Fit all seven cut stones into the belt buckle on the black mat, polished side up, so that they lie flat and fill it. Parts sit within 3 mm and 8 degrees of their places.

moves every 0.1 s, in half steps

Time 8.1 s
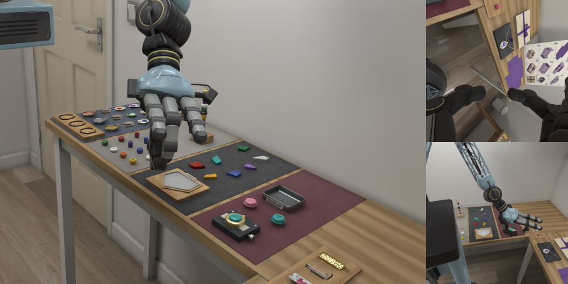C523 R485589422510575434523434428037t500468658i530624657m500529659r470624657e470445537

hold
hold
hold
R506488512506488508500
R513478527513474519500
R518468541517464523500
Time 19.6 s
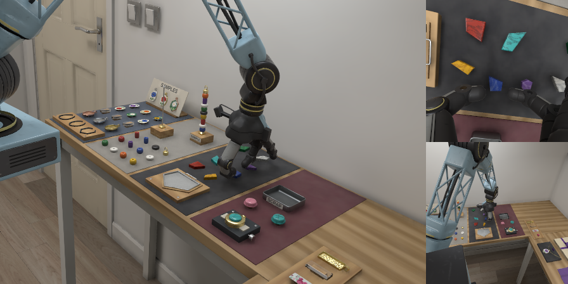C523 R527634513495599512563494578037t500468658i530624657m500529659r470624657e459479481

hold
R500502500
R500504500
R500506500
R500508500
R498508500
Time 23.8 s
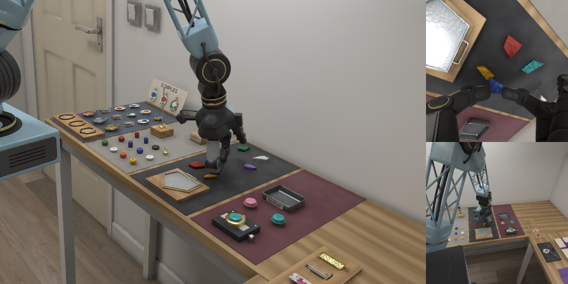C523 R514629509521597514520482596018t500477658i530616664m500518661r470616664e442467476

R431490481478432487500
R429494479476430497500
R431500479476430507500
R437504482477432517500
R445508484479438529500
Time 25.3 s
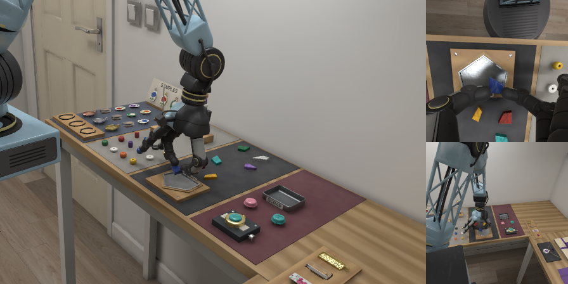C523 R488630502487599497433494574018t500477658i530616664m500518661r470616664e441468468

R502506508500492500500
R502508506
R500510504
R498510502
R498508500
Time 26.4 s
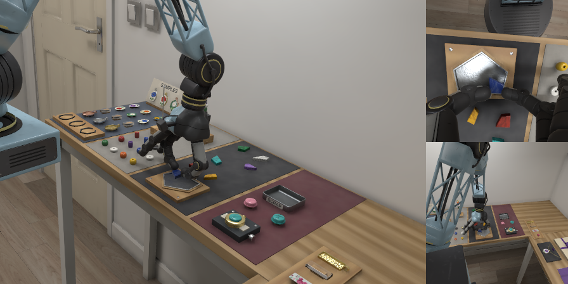C523 R489634503487599496431494572018t500477658i530616664m500518661r470616664e445469469

hold
hold
Rt500501500m500498499
Rt500499500m500499500
Rm500501500
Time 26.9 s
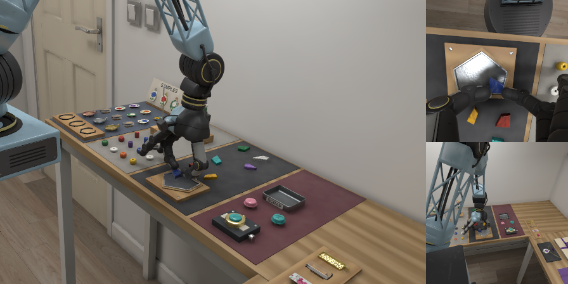C523 R489634503487599496431494572018t500477658i530616664m500518661r470616664e445469469

hold
Rt500498500m500503500r500501500
Rt500496500i500504497m500506500r500504497
Rt500497500i500505496r500505496
hold
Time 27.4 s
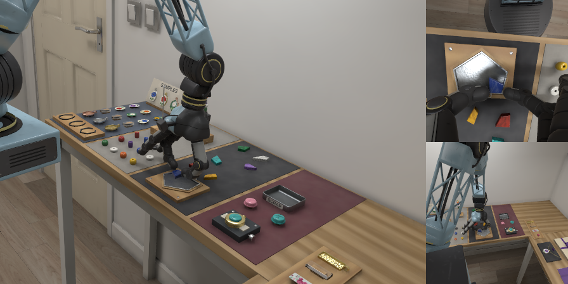C523 R489634503487599496431494572025t500474658i530619662m500523661r470619662e445469469

hold
hold
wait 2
R500494500t500497500i500501499m500502499r500501499
R500486500500504498500t500494501i500502498m500504499r500502498
R502480506500516490500t500496500i500503497r500503498
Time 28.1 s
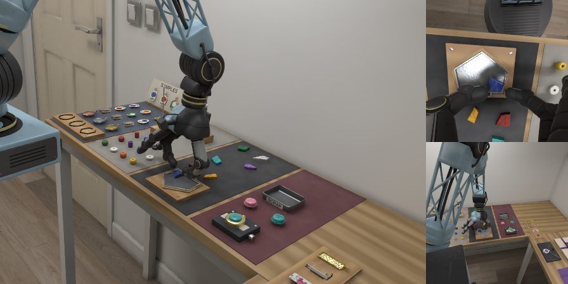C523 R489632503488599496432494573031t500472658i530622659m500526660r470622659e443469469

R506480512503530480500t500498500
R509480518507544470500r500501499
R509484522511556464500i500501499
R513490525513564470500r500502498
R515496529515568479500
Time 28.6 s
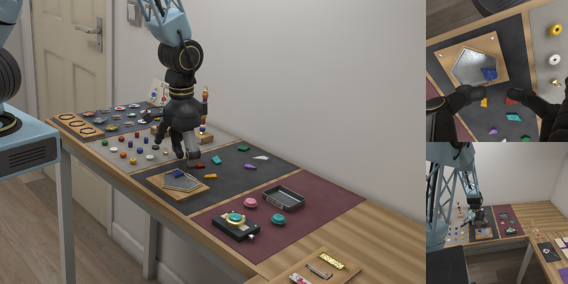C523 R491628508512599503467501594035t500469658i530624657m500528660r470622660e430462478

R519502529517572487500r500504496
R519504531518578493500
R521508533518578501500
R523514533516576507500r500504496
R523518529509570516500r500503497
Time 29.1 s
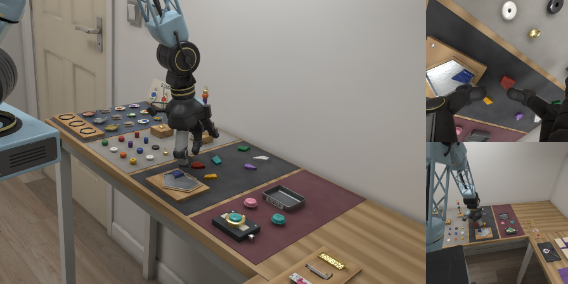C523 R497630516519598507533487593035t500469658i530624657m500528660r470622660e431462488

R521518527503562526500
R517514521499550526500
R513510517497538520500
R506504510498522512500r500503497
hold
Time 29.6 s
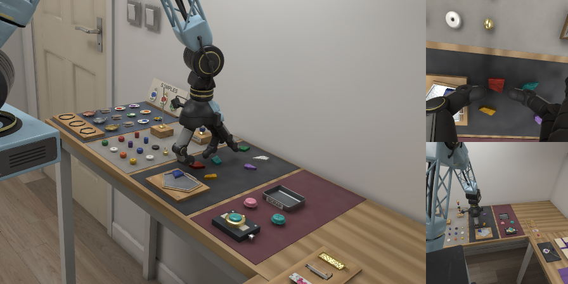C523 R500633521503600502570496571035t500469658i530624657m500528660r470621661e440468495

hold
R500500500500500500500r500503497
hold
hold
R500504500r500503497
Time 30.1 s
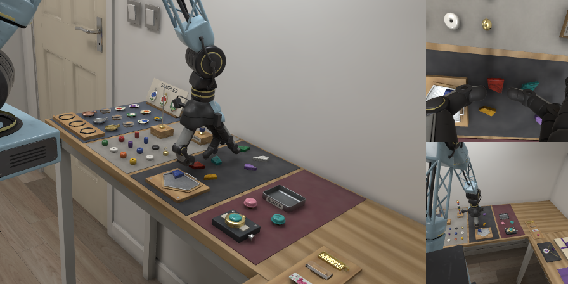C523 R501633521502600502571497571035t500469658i530624657m500528660r470619662e440468496

R498508500
R500512498r500506494
R500514498r500507494
R500512500
R500510500r500503497
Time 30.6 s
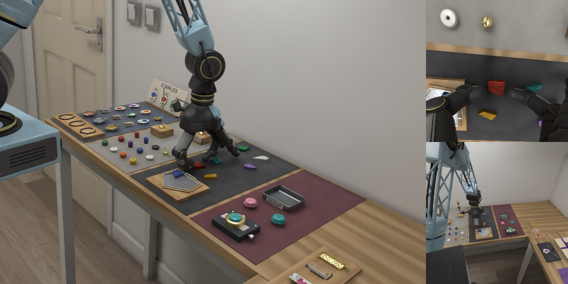C523 R501636521502600502570497571035t500469658i530624657m500528660r470622660e442469496

Rr500503497
R500502500
Rr500505496
hold
hold
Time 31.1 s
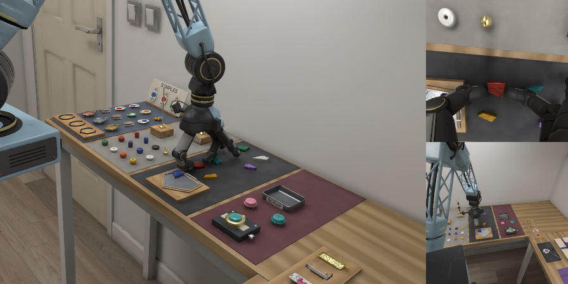C523 R501637521502600502570497571035t500469658i530624657m500528660r470624658e443470496

Rt500503500m500497500r500501499
Rt500505500m500495500
Rt500505500
Rt500504500m500495500
Rt500503500m500495500
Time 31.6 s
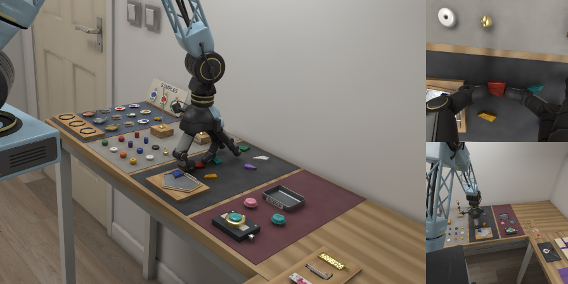C523 R501637521502600502570497571026t500474658i530624657m500523660r470625657e443470496

Rt500503500m500495500
Rt500498500m500499500
R498502500t500499499i500498502m500498499r500497502
Ri500496503r500496504
Rt500502499i500496504m500497499r500494505
Ri500495504r500494505
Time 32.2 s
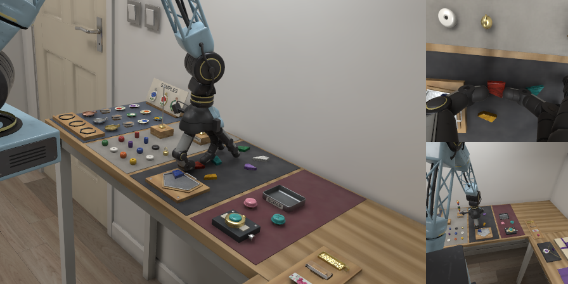C523 R500637521502600502570497571024t500474658i530621659m500520660r470621660e443470496

Ri500496504r500496503
Ri500495504r500497502
hold
hold
R500490498
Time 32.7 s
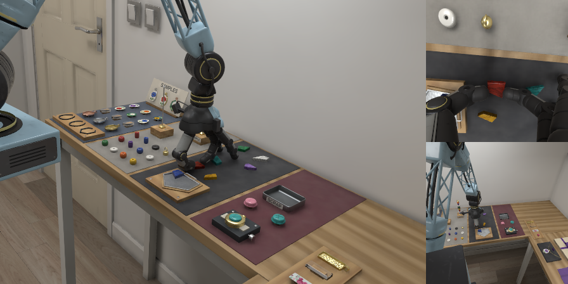C523 R500637521502600502570497571023t500474658i530616664m500521660r470616664e443470496

R500480496500500498500
R495470486502498488500
R489468472507498480500
R482470455507496476500
R482478447505496478500
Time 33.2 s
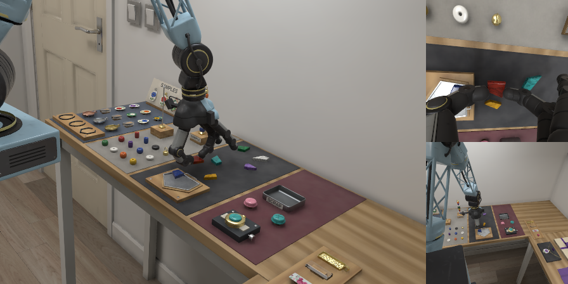C523 R499630516514599506568487572023t500474658i530616664m500521660r470616664e433464491

R482488441501496486500
R480494437498496498500
R482502439496496510500
R486508445493496520500
R490510456493496524500
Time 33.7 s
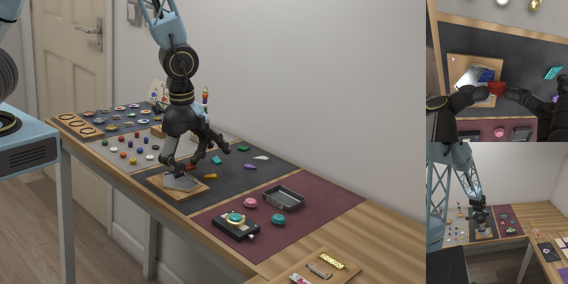C523 R494629501513599505565488575023t500474658i530616664m500521660r470616664e429461483

R493508466495496524500
R497504480495498516500
R500502494498500506500
R500498502
hold
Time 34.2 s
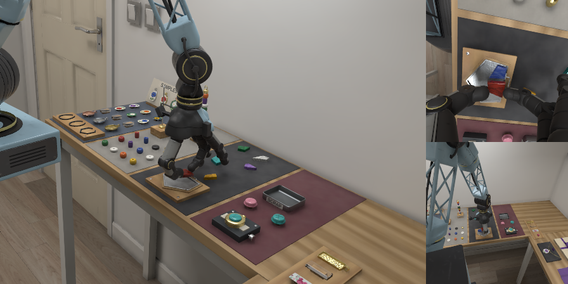C523 R493630496502600502565497576023t500474658i530615664m500521660r470616664e433463481

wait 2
R500500500
R500502498
R498506498498502500500
R498508498
R500508500
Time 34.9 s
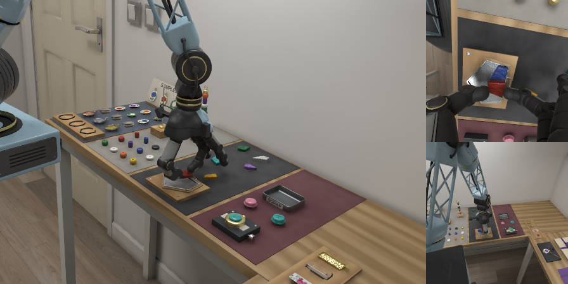C523 R493631496502600501566498575023t500474658i530616664m500521660r470616664e434463482

R500506500
R498506500
hold
R498502500
R498502500
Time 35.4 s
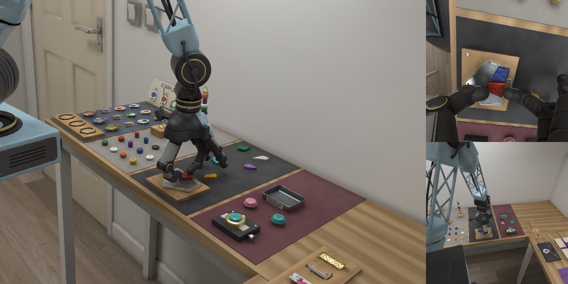C523 R493633496502600501566498575023t500474658i530615664m500521660r470616664e435464482

R498504500
R500506500
hold
R500502502
hold
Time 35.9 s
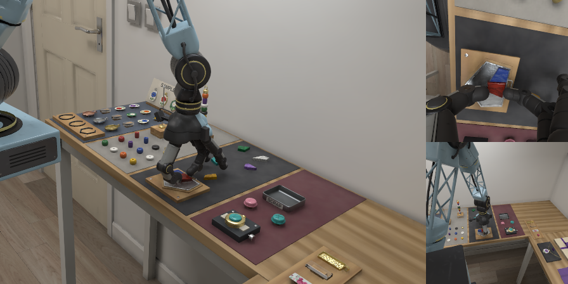C523 R492634496502600501566498575023t500474658i530615664m500521660r470616664e435464482

hold
R502500500
hold
hold
hold
Rt500501500m500499499
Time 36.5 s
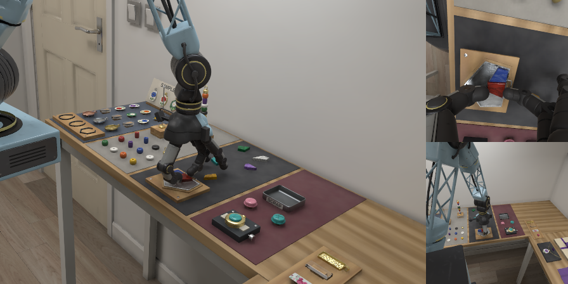C523 R493634496502600501566498575023t500474658i530616664m500521660r470616664e436464483

Rt500501500m500499500
Rt500499500m500501500
hold
Rt500498500m500502500
Rt500496500i500504497m500506500r500504497
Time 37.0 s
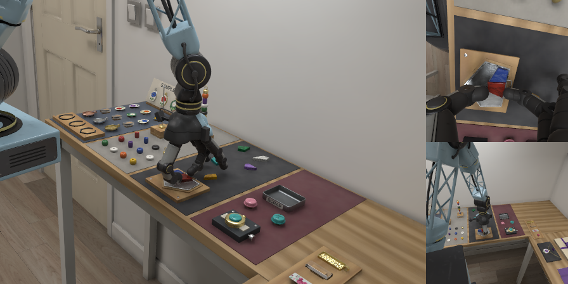C523 R493634496502600501566498575025t500473658i530616664m500522660r470616664e436464483

Rt500497500i500506495r500506495
Rt500499500i500507494r500507495
Ri500506495r500505496
Rr500503497
hold
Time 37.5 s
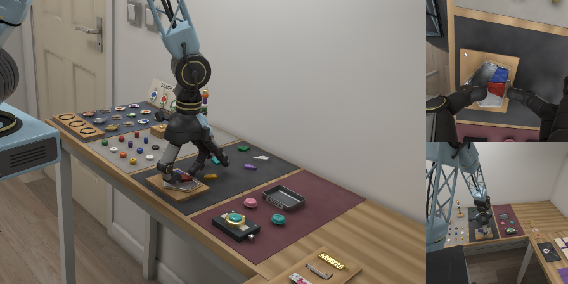C523 R493634496502600501566498575033t500471658i530624657m500527660r470623658e436464483

Rr500501499
hold
hold
R500492500t500501499m500498499
R504484502502498498500t500503499i500497503m500495498r500497503
R518478513502490488500t500501500i500500499m500499500r500501500
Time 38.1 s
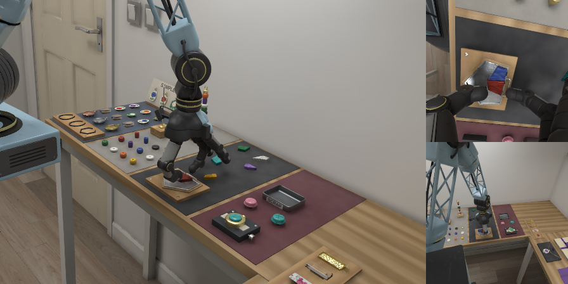C523 R493632496503600502565496576029t500472657i530624658m500524659r470624658e434464482

R533478525503482478500t500502499i500498501m500497499r500498502
R552482540503472470500t500500501i500501499m500501501r500501499
R566486549503466470500i500505496
R580494557501458480500i500505496r500503497
R590500563496456492500i500504497
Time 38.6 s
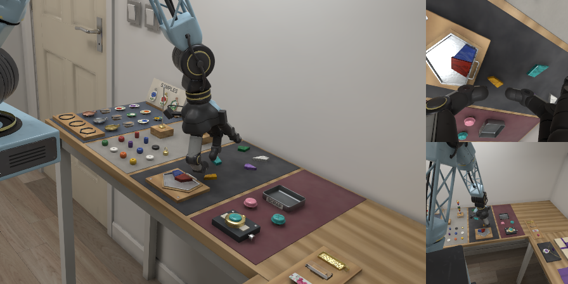C523 R510628508522597508538484591029t500473658i530624657m500525660r470622659e434463483

R596508566494454500500
R596514564494454508500r500504496
R588516555493458522500
R578518549491464534500e601572516
R564516543491470538500e593574530
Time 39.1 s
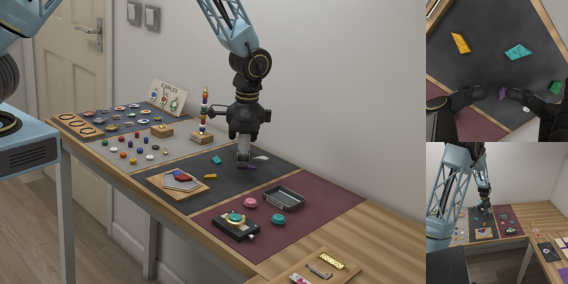C523 R532631523502600505504495600029t500473658i530625657m500525660r470622659e456477484

R551514538493476534500e581572527
R531508519495486522500
hold
hold
hold
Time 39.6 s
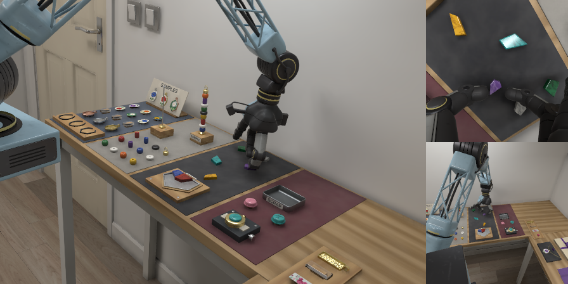C523 R536633527488599502495497600029t500473658i530625657m500525660r470622659e468488488

R500504500
R498508500
R498512500
R498514500
R500512500
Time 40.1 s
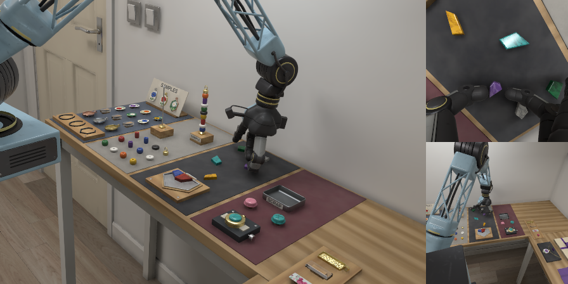C523 R536635527488599502495497600029t500473658i530625657m500525660r470622659e469488488

R500508500
hold
R500502500
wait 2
Rt500504500m500497500r500503498
R500502500t500505500m500495500
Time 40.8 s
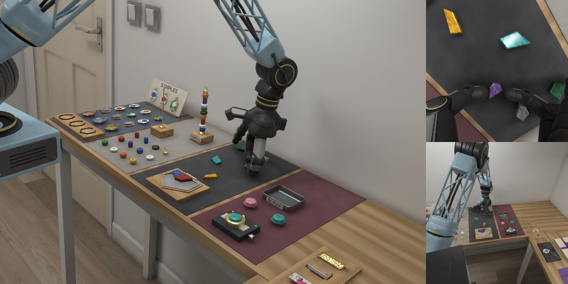C523 R536636527488599502495497600028t500473658i530625657m500524660r470623659e469489488

Rt500505500m500495500
Rt500504500m500495500
Rt500503500m500495500
Rt500503500m500495500
Rt500504499m500495500
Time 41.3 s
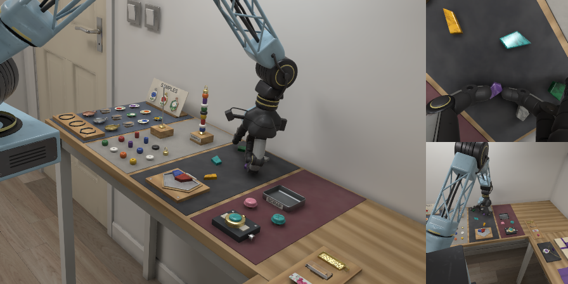C523 R536636527488599502495497600016t500478659i530625657m500518661r470625657e469489488

Rt500500499i500498502m500498499r500498502
R500500500t500500498i500495504m500498498r500495504
R498494500i500494505r500494505
R494484498502498498500i500494505r500494505
R480478487505496486500
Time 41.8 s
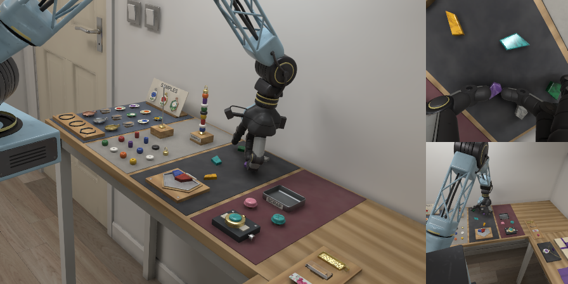C523 R536635526490599503495497600016t500477658i530619662m500517660r470618662e468488488

R463476473507494474500i500497503r500497503
R441474462507490464500e413424465
R430474453508488460500
R418480445505484468500i500502498r500502498
R410484439499482478500
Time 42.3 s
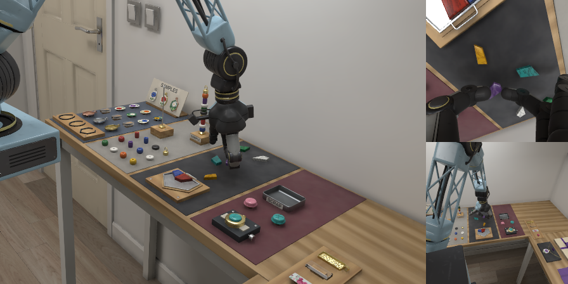C523 R520629515518598509483494598016t500477658i530617664m500517660r470617664e447471480

R408492434494482490500
R406496434490482500500r500499501
R409500432488480510500r500497502
R412504435487480518500
R422508441489482530500r500499500
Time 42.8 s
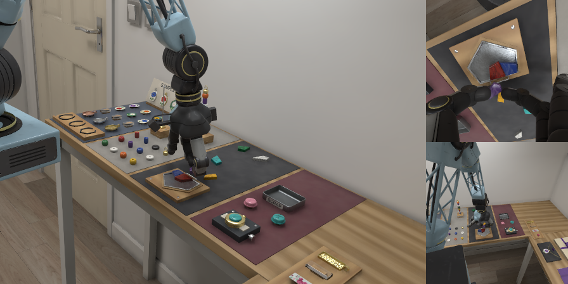C523 R496629498513599503466501594016t500477658i530615665m500517660r470615664e432462475

R434510447489486538500r500499500
R449508460491488538500
R461506470495492532500
R477502483497496520500
hold
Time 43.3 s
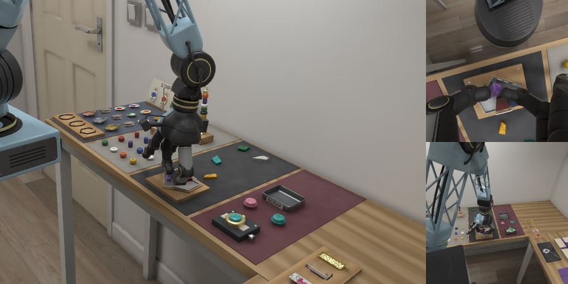C523 R485631489489599498458497591016t500477658i530615665m500517660r470615664e435464468

hold
R500500500
hold
hold
R500502500
R500504500
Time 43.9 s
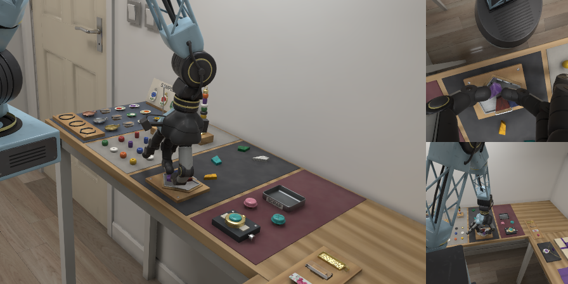C523 R485631489488599498459497591016t500477658i530615665m500517660r470615664e436465468

R498506500
R498506500
R498508500
R500510500
R500510500
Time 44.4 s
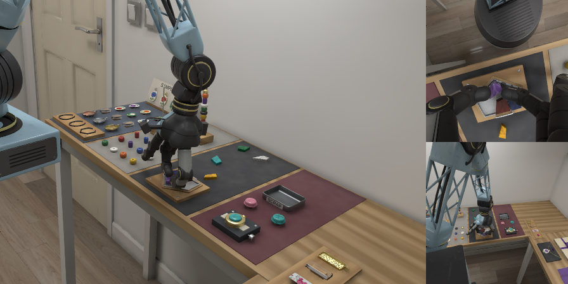C523 R485633489488599498459497591016t500477658i530615665m500517660r470615664e437466468

R500508500
hold
R498502498
hold
hold
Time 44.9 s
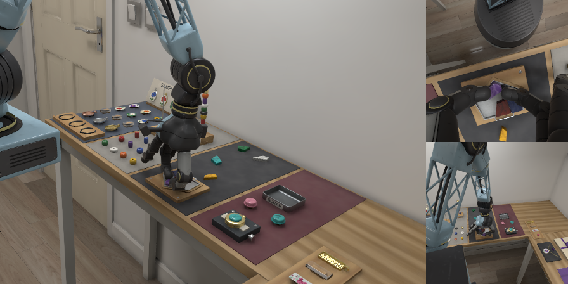C523 R484634489488599498459497591017t500477658i530615665m500517660r470615664e438466468

R500500500
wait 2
Ri500502498m500499500
Rt500500501i500501500m500499500
Rt500499500m500501500
Ri500502499
Rt500498500i500500501m500502500
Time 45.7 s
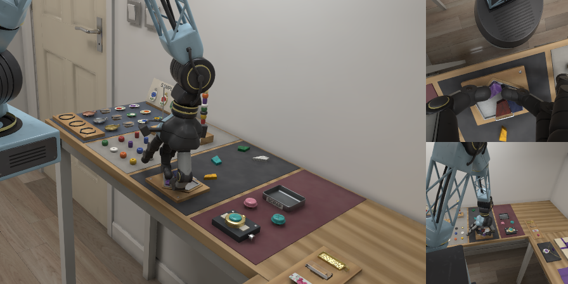C523 R484634489488599498459497591017t500477658i530615665m500518660r470615664e438466468

Rt500498500m500502500
Rt500496500i500499500m500504500
Rt500496500i500499501
Ri500499501
Rt500497500i500498502
